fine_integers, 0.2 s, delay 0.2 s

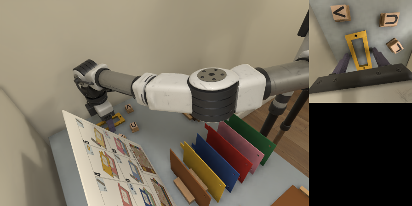R 743 -445 815, -1 0 -100, -4 100 0, 70. Base. Camera 812 63 1350, -34 -63 -70, -83 55 -8
74291,-44478,81499,617,-31358,62,6974,0,0,0

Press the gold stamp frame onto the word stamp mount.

74317,-44479,81523,622,-31372,69,2974,3,0,0
